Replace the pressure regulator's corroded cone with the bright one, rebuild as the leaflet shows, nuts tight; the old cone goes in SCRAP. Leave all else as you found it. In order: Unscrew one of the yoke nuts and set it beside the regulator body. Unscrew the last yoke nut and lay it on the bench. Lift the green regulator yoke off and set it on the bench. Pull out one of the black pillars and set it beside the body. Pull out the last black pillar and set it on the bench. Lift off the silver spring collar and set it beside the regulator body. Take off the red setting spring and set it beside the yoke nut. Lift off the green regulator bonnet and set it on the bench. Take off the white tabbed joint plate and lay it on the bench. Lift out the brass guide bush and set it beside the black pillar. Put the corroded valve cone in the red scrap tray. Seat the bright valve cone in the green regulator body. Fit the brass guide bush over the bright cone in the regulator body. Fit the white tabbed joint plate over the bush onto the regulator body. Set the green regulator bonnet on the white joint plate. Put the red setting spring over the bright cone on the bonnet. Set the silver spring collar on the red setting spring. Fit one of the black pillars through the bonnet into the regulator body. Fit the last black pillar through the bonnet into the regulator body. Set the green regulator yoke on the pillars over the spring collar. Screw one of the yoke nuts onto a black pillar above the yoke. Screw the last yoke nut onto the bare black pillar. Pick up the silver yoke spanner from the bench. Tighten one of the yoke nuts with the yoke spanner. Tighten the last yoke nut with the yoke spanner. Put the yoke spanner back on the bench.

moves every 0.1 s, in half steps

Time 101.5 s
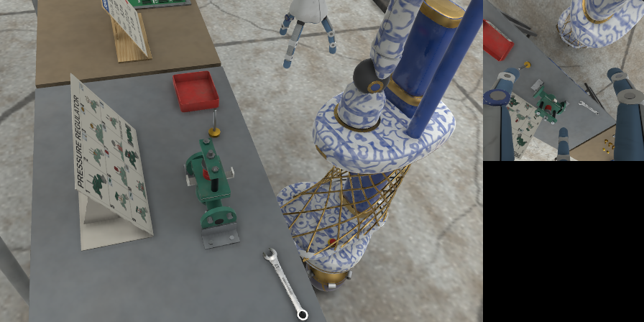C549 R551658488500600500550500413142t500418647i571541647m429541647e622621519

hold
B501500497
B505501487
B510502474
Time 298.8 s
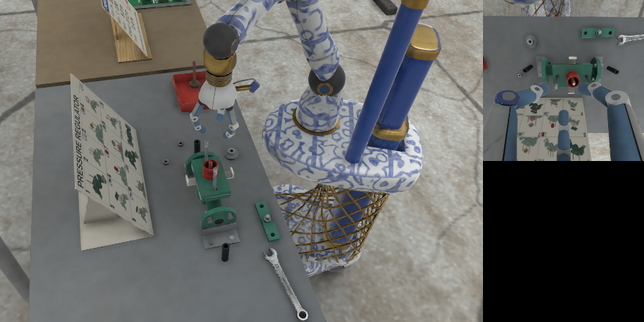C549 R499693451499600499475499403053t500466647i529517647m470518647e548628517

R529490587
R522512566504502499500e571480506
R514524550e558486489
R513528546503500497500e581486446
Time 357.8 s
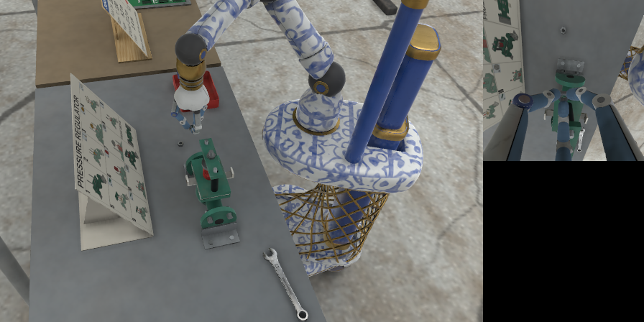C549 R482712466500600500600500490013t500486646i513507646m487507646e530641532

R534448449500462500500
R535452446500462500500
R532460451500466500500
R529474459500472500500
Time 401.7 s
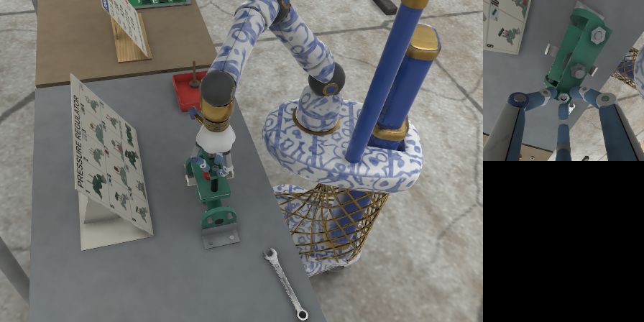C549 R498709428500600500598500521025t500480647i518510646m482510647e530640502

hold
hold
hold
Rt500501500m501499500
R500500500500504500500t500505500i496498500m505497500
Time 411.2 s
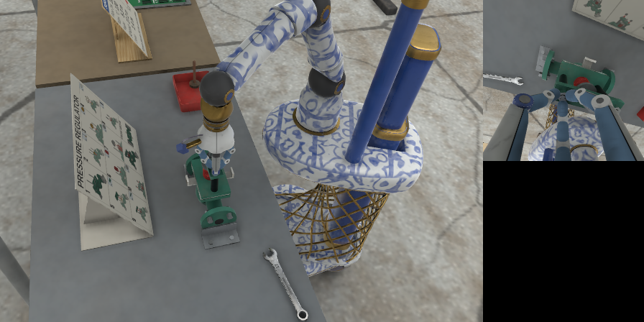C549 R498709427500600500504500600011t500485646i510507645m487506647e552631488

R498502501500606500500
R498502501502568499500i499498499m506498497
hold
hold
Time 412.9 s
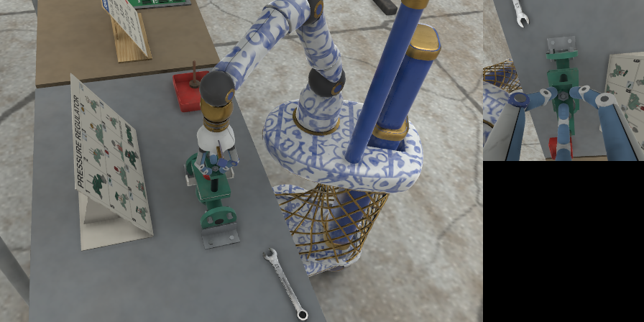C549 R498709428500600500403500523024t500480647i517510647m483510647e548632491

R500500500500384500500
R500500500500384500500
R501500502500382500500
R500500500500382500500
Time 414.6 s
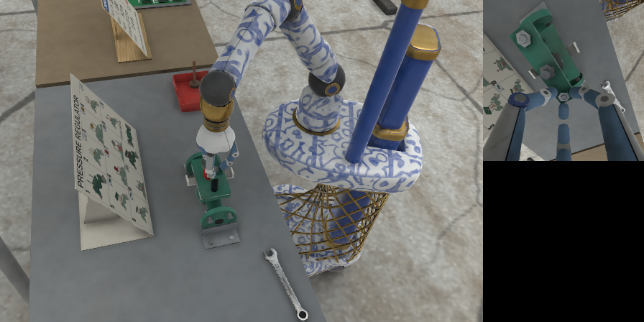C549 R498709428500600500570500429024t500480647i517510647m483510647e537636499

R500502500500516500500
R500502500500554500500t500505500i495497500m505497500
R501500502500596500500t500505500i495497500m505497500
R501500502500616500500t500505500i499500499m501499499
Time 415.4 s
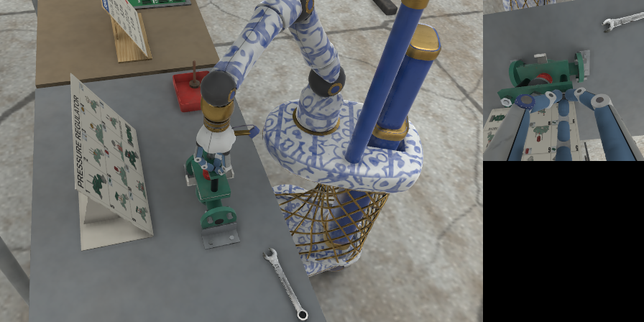C549 R498709427500600500453500412004t500492644i510506645m491504645e544633494

R499504503499622498500t500506496i487492492m513493492
R499504503499620498500t500507496i486492491m514493491
R501504502500620500500t500508496i485491491m515493491
R501504502502620499500t500509495i484491490m516492490
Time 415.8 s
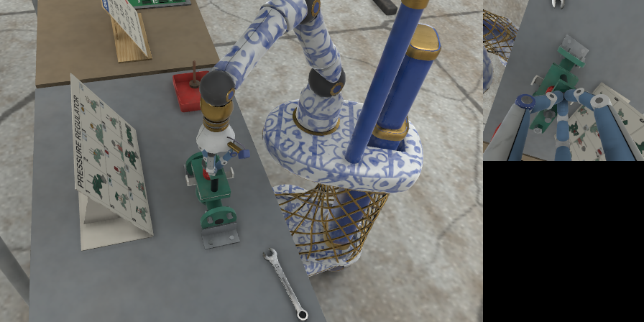C549 R498709427500600500402500481004t500491644i510505645m491504645e547632492

R501504502502620499500t500510495i483490489m517492489
R501504502500620500500t500511494i482490488m518491488
R501504502500620500500
R498504501500622500500
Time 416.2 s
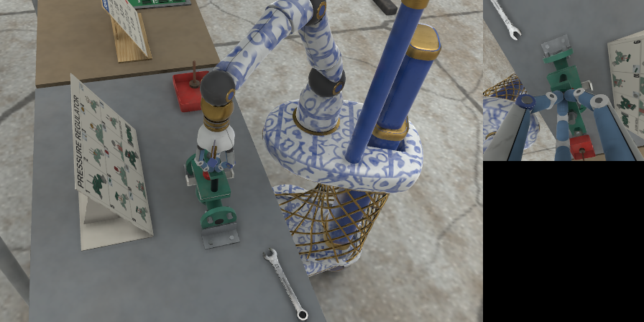C549 R498709427500600500423500564004t500491644i509505645m491503645e550632490

R498504501502614499500
R498504501500572500500
R498504501500526500500
hold
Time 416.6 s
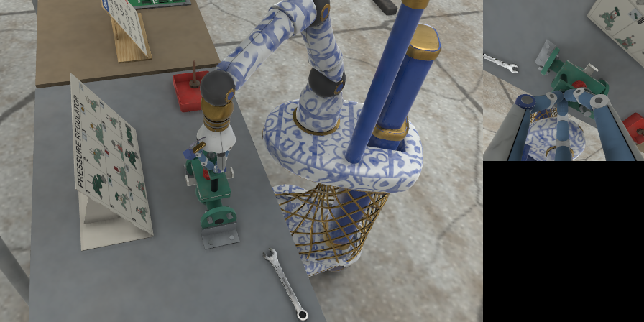C549 R499709428500600500468500595004t500491644i510505645m491503645e552631488

hold
R498502501t500509494i484492489m516493489
Rt500501498i494497495m506498495
R498500501t500491502i505504501m494505501
R498498501t500488503i509507502m490508502
R500492500t500487503i511508503m488509503
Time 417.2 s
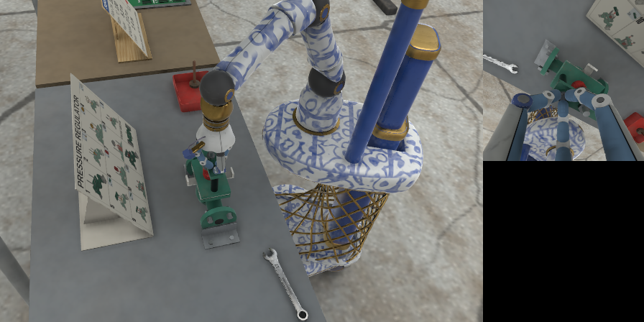C549 R498709428500600500468500595014t500484645i512507645m487507645e552631488

R500486500i507504502m493505502
R500480500t500498500
R500478500
R500486500t500501500
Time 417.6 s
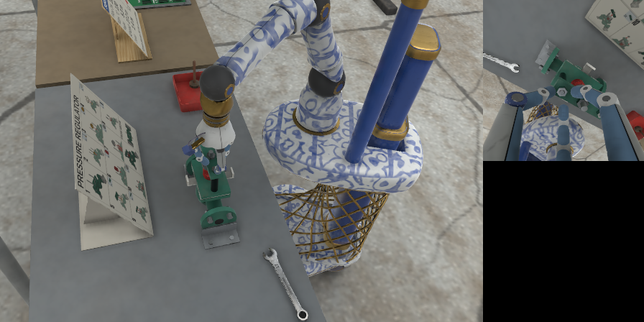C549 R498705428500600500467500595029t500477647i519511647m480512647e552631489

Rm501499500
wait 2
Rt500497501i502501501m497501501
Rt500483505i515509504m485509504
Rt500462505i533519504m466520504
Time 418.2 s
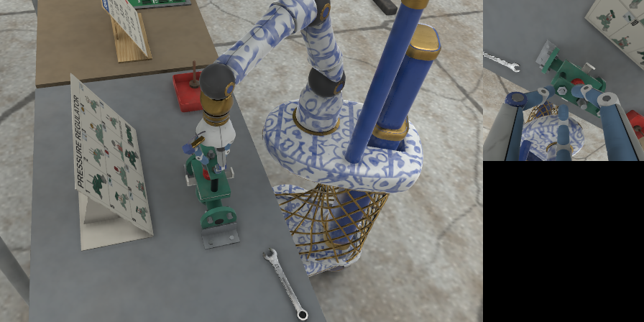C549 R498705428500600500467500595037t500473648i523513648m477513648e552631489

Rt500451500i544526500m456526500
Rt500461496i538522496m462522496
Rt500476495
hold
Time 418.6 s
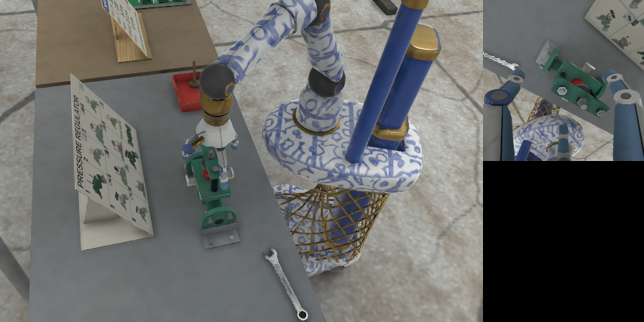C549 R498705428500600500467500595140t500423648i567539648m432539648e552631489

hold
hold
Rt500499499
R503496497500494500500t500508499i496497499m504497499
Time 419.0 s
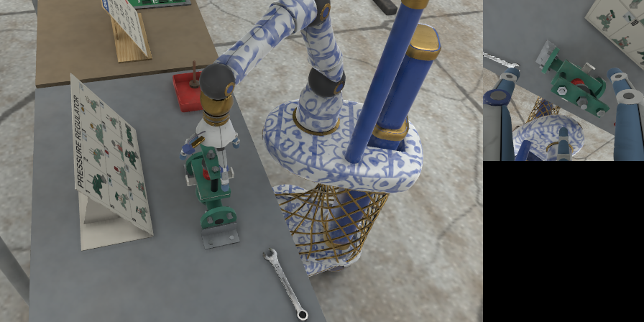C549 R498705428500600500467500595142t500418647i570541647m430541647e552631489

R506492494500484500500t500512500i491495500m509495500
R515490487500468500500t500512500i491495500m509495500
R523490475500446500500t500508500i491495500m509495500
R534492463500426500500t500506499i491495499m509495499
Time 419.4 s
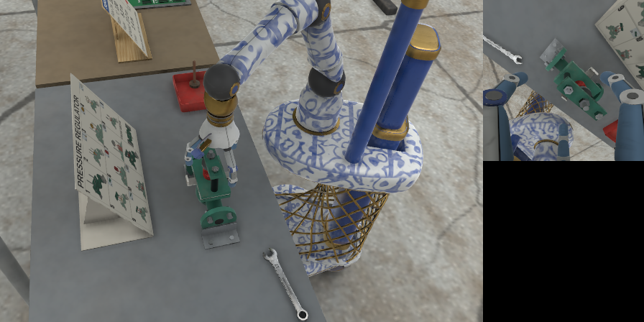C549 R501703425500600500446500584122t500432647i560535647m440535647e552631488

R542494456500412500500t500504499i491495499m508495499e493506492
R546498453500404500500t500505500i491494500m509495500
R546502453500402500500t500506500i489494500m510494500
R547506451500402500500t500508500i489494500m510494500
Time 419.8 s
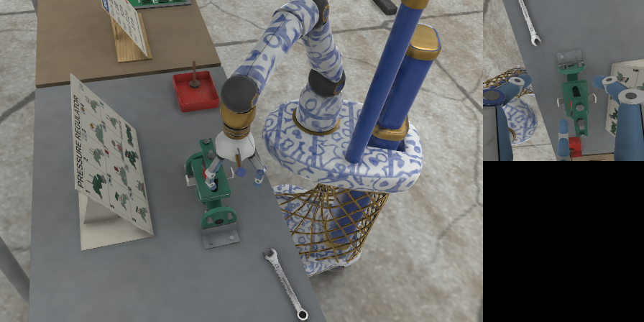C549 R510703415500600500405500531101t500438646i549528647m451528647e551633485

R547508451500402500500t500508500i490494500m510494500
R546510453499402498500t500508500i490494495m510494496
R546512453497402499500t500508500i490494491m510494492
R546516453498402501500t500508500i489494488m510494489
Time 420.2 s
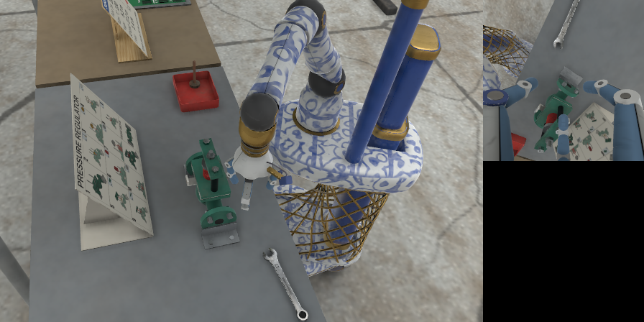C549 R520705404500600500409500459073t500449646i535520642m464521643e549636481

R546520455500402500500t500510497i490494490m511494489
R544522456500402500500t500512492i496498494m505497494
R542526456500404500500t500512490i497498498m504498497
R541528457498404501500t500512490i498499500m503498499
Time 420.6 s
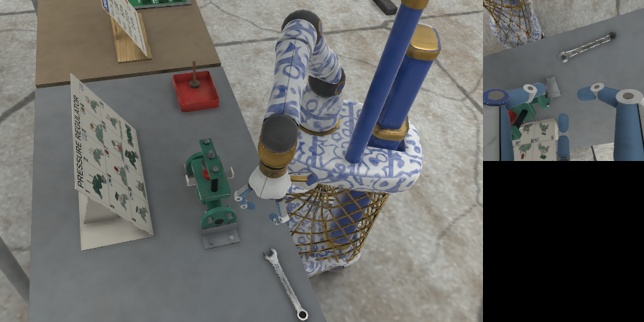C549 R530710395500600501458500409050t500463639i527515633m473515633e547640474

R541532457497402499500t500508497i497498499m502499498
R537536460500402500500t500503501i492495497m506496497
R536540463500402500500t500497501i499499500m501500500e482536466
R535544465498402501500t500500497i501501501e482536470
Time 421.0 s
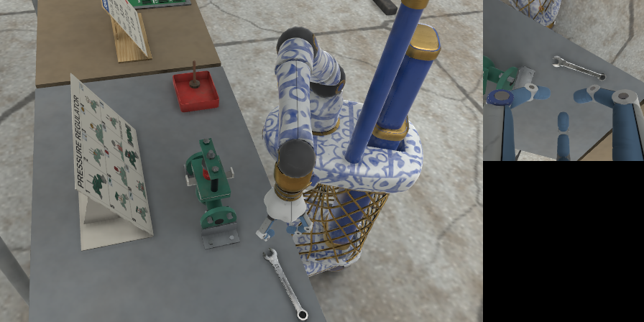C549 R538718386500600501529501404039t500469637i521512631m477513631e544647467

R531548467498402501500t500502496
R528552472498402501500t500504497
R525554475500402500500t500502499i496497498m505497498
R521558480500402500500t500501500i501500500m499500500
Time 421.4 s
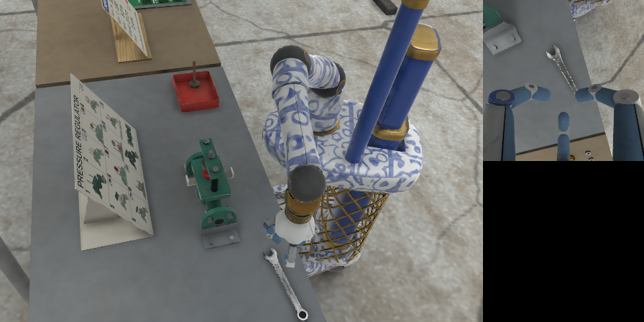C549 R544729380500600501586500448039t500471633i523514632m477514632e542656460

R515562482498402501500i501500500
R511560488498406501500
R506556494498414501500m499501501
R505548496498432501500
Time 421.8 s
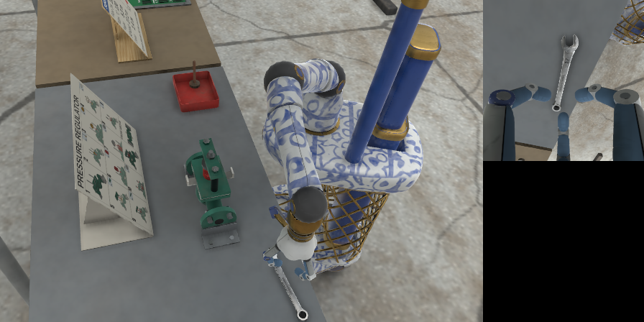C549 R547742377500600500599500514040t500471633i524513632m476514632e538664456

R502538499498454501500
R500538500500474500500e487524494
R500552500e487530492
R500552500
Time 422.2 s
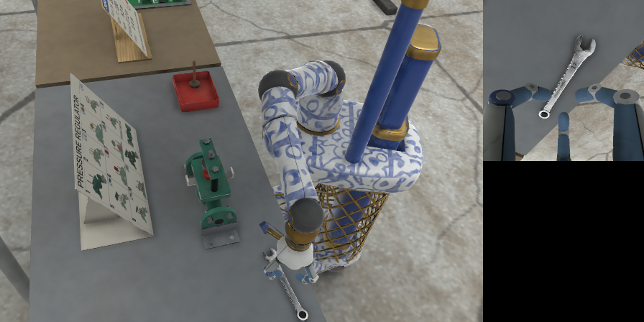C549 R547752376500600501593500537040t500471633i524514632m476514633e536669455

R501540502
R501524502
hold
hold
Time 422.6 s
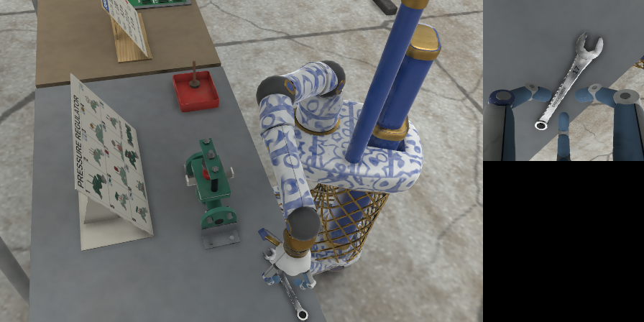C549 R547758377500600500593500536040t500471633i524514632m476514633e535672454

hold
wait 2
R500502500
R501504502
R501508502499498498500
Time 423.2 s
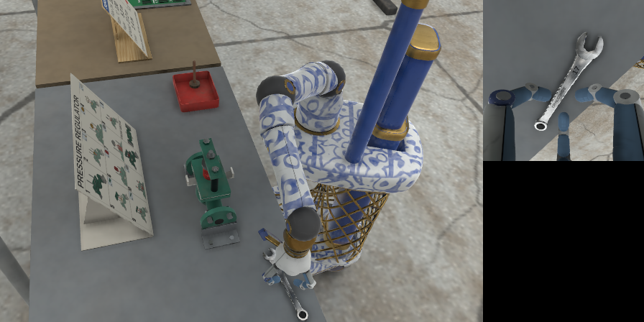C549 R547759377500600500593500537040t500471633i524514632m476514633e535672454

R501508502
R501508502
R501508504
R501508504
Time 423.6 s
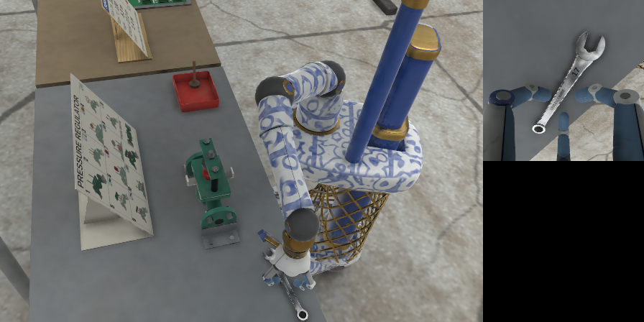C549 R547760377500600500593500537040t500471633i524514632m476514633e534673454

R499508503
R498510501
R500510500
R500508500
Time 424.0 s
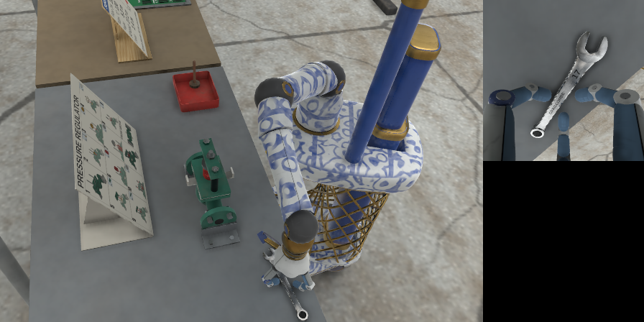C549 R547763377501600500593499537040t500471633i524514632m476514633e534673454

R500508500
R500508500
hold
R500504500
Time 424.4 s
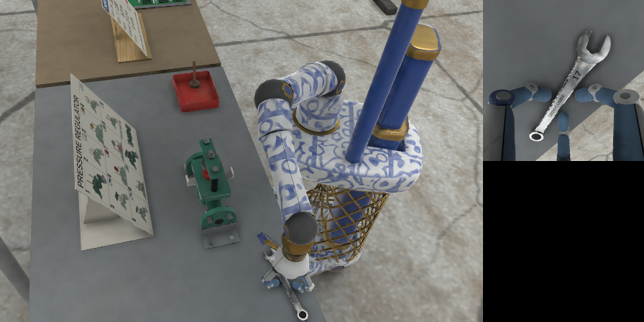C549 R547764377500600500593500537040t500471633i524514632m476514633e534674453

R500504500
R500504500
R500504500
R501504502
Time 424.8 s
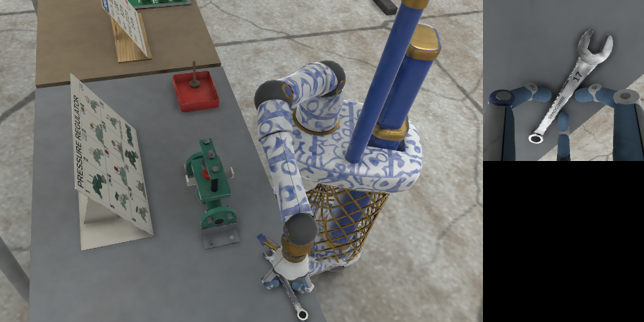C549 R547765377500600500593500537040t500471633i524514632m476514633e534675453

R501504502
hold
hold
R500500500
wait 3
R500502500
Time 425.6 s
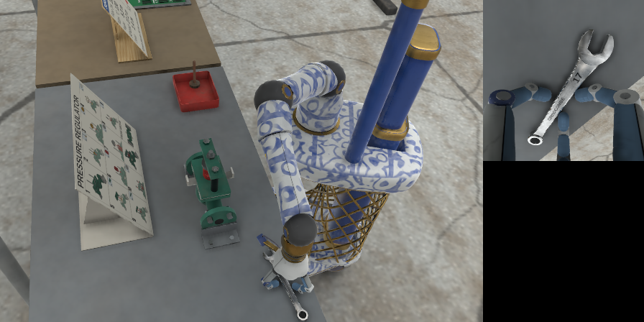C549 R547766377500600500593500537040t500471633i524514632m476514633e534675453

hold
R500502500
R500500500
hold
Rt500501500
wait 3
Rt500505500i496498501m504497500
hold
Ri496498500m504497500
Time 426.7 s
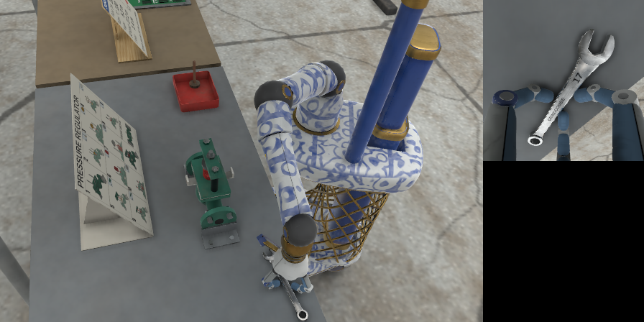C549 R547766377500600500593500537034t500476633i522512633m478513633e534675453

Rt500503500i495498500m505497500
Rt500503500i495498500m505497500
Ri496498500m505497500
Rt500498500i496497500m505497500
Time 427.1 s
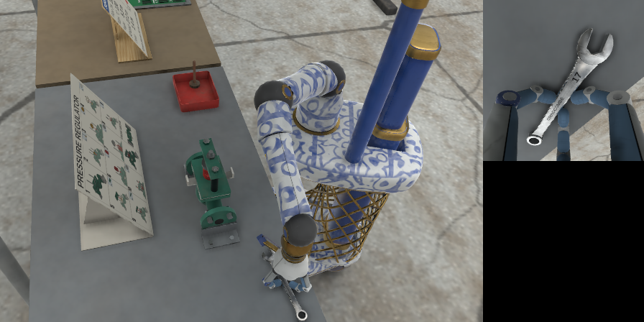C549 R547766377500600500593500537024t500479633i517510633m483510633e534675453

Ri496497500m505497500
Ri496497500m505497500
Ri496497500m505497500
Ri495497500m505497500
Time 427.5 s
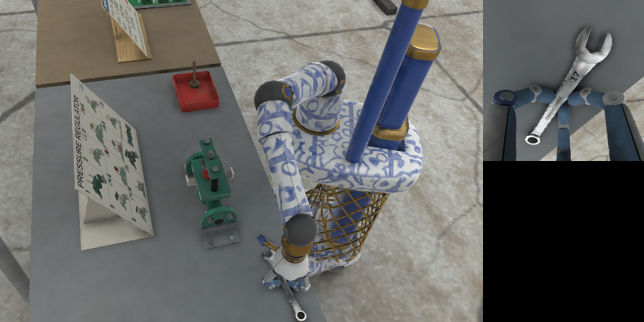C549 R547766377500600500593500537019t500476633i513508633m488507633e534675453

Ri495497500m505497500
Ri495497499m505496499
Ri495497499m505496499
Ri495496499
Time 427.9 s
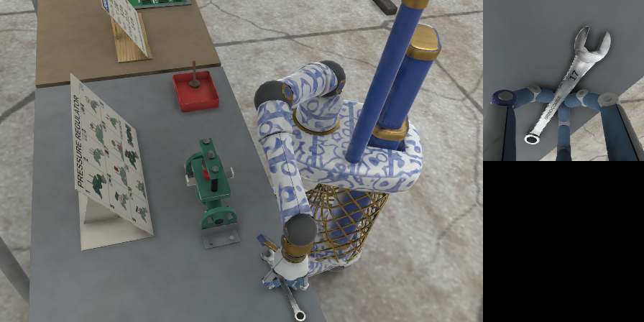C549 R547766377500600500593500537013t500475633i508505633m493505634e534675453

Rt500504499i499499499m501498498
Rt500506498i497498497m504497496
Rt500507497i496497495m505496495
Ri496497496m505496496
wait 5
R500498500
R500496500
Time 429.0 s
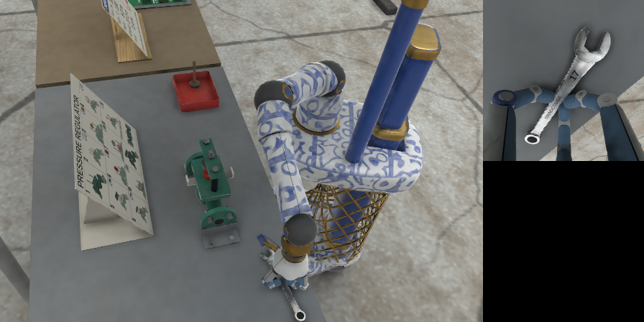C549 R547766377500600500593500537011t500477633i507505632m494505632e534675453

R500490500
R500484500
R501472502
R501458502
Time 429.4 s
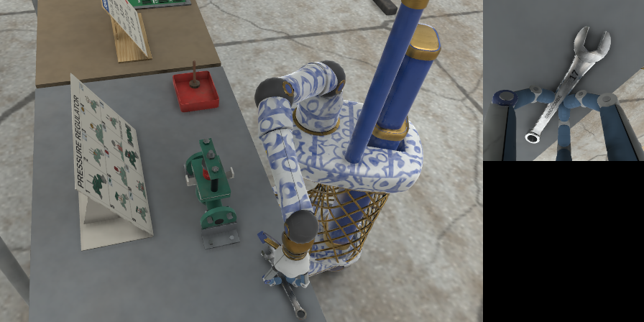C549 R547761377500600500593500537010t500477633i507505632m494505632e534673454

R500440500
R498420501
R498404501501500502500
R501392502
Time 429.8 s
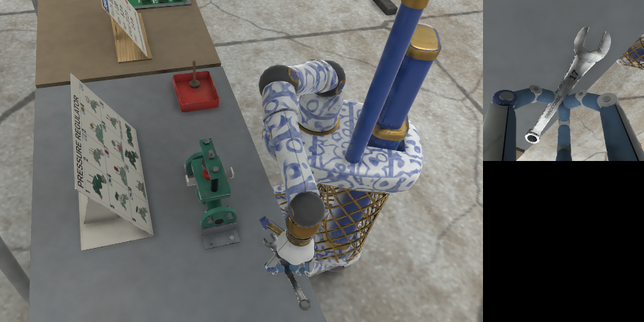C549 R547743377500600500593500537010t500477633i507505632m494505632e536666457

R502388499
R500386500
R500392500
R501400502
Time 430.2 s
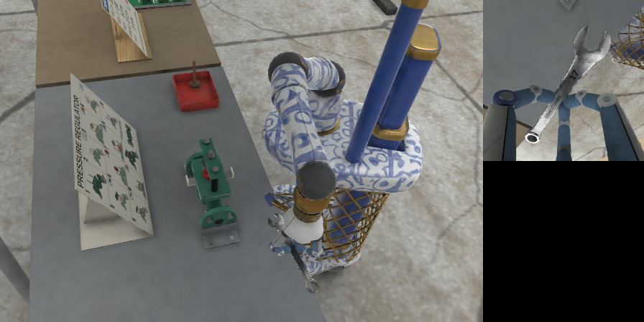C549 R547720377500600500593500537010t500477633i507505632m494505632e541658459

R498420507e512484504
R494442515500506500500e502484512
R485460537500512500500
R476470567500520500500
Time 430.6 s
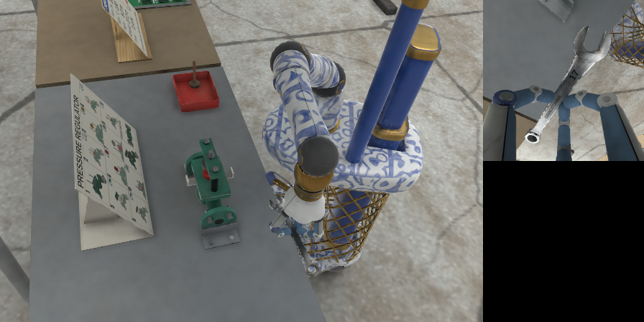C549 R545708383500600499595500531010t500477633i507505632m494505632e542653463

R467476591500526500500
R463482603502528499500
R461486606502530499500
R460488608503530501500
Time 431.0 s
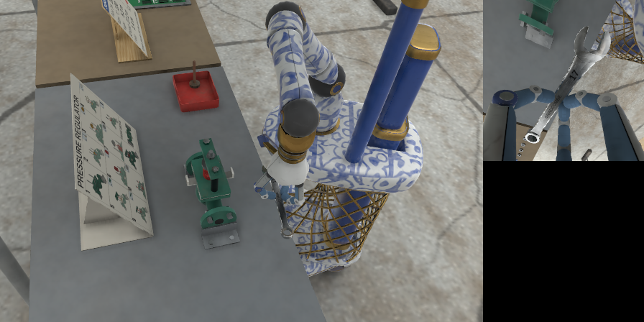C549 R537704404500600499599500511010t500477633i507505632m494505632e539640484

R458490609502530499500
R460494608502530499500
R460496608502530499500e539462586
R460496608504530499500
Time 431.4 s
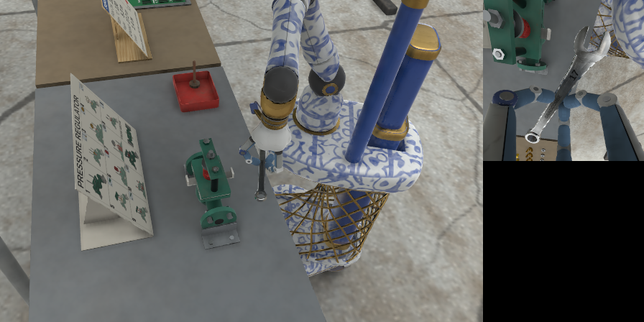C549 R529702427500600499599500489010t500477633i507505632m494505632e545630504

R467498585504524499500
R484500541
hold
hold
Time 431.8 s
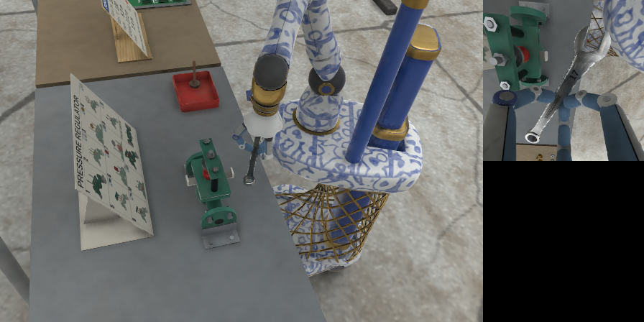C549 R526702435500600500598500481010t500477633i507505632m494505632e551627511

hold
R482496546500512500500
R464496590500526500500
R461498610500530500500e573478543
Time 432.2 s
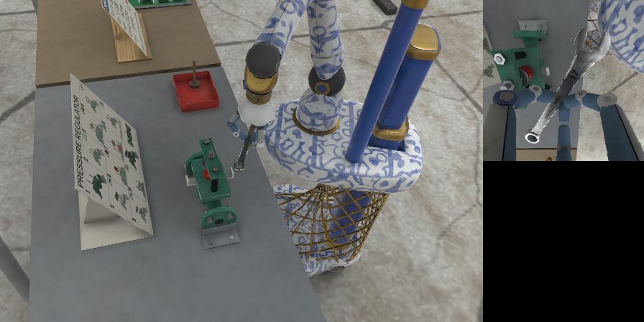C549 R521702447500600499595500470010t500477633i507505632m494505632e559624516

R461502606502530499500e545492548
R459502606502530499500e515502565
R460498608502530499500e502508575
R460496608502530499500e501512573
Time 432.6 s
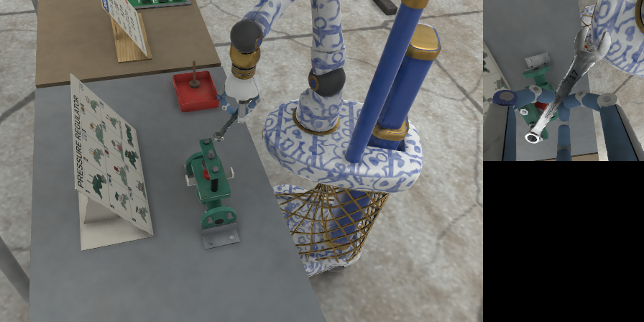C549 R513702470500600499586499450010t500477633i507505632m494505632e564624529

R459498606503530501500e508514567
R459500606503528501500e511514559
R459502606500528500500e514512550
R459504604500530500500
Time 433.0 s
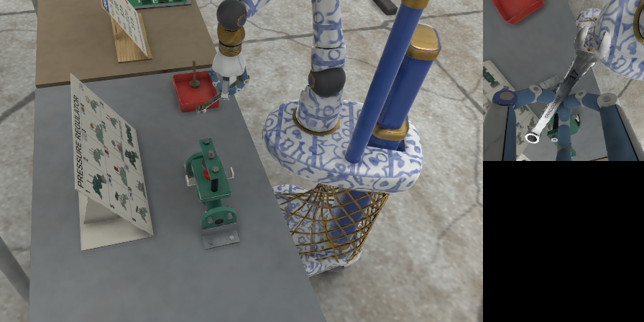C549 R504702493500600499574499432010t500477633i507505632m494505632e566627543

R459504606503530501500
R459502606503530501500
R457504607502530499500
R457506605502530499500e502508518
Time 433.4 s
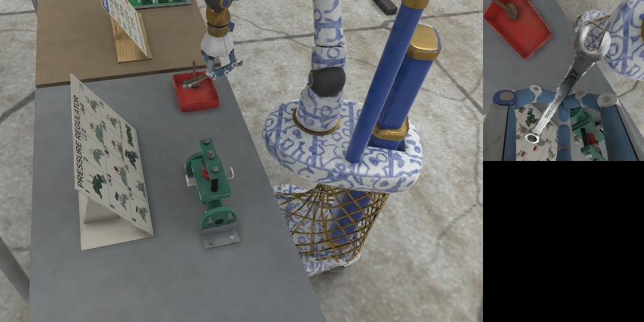C549 R496704515501600499557499418010t500477633i507505632m494505632e568629550

R457508605501530502500e499508515
R459510604501530502500
R459514604503530501500
R459518600503528501500
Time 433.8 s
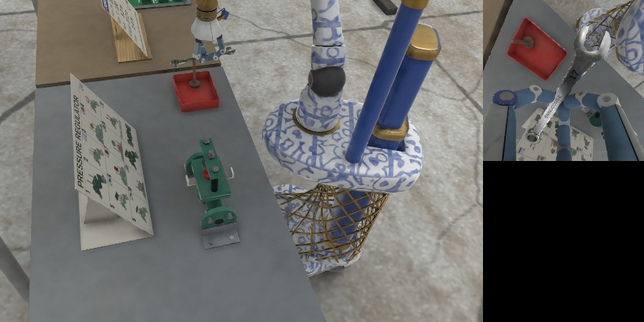C549 R487707538501600499538499407010t500477633i507505632m494505632e567632554

R464522588503526501500
R474530561501518502500
R484542533501512502500
R494562513
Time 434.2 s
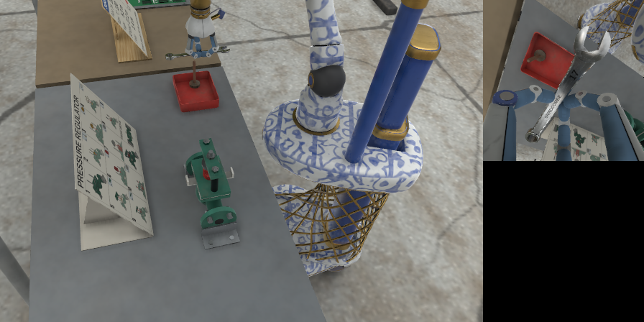C549 R483715549500600499526499403010t500477633i507505632m494505632e563636560

R499582503
R500598500e475526527
R500604500e470532531
R500600500
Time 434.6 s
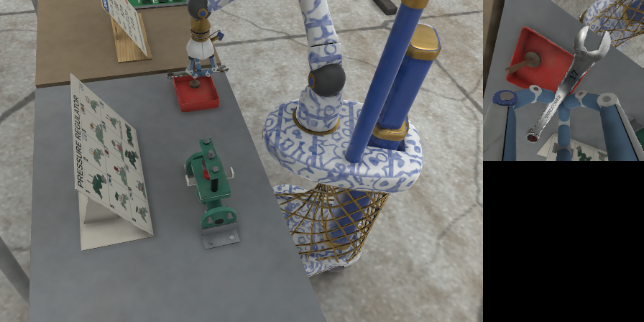C549 R483736550500600500526500403010t500477633i507505632m494505632e557641565

R499586498
R499562498
R500538500
R500516500
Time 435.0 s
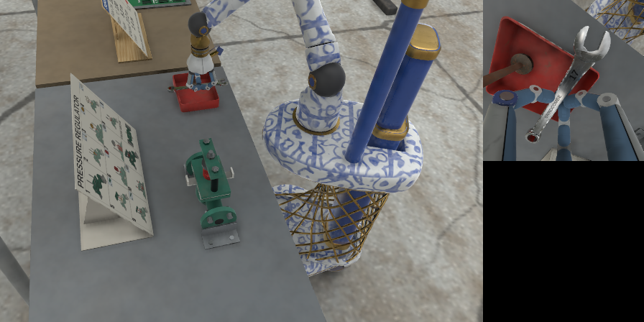C549 R483749549500600500526500403010t500477633i507505632m494505632e552646568

hold
hold
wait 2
R502500499
R501504497
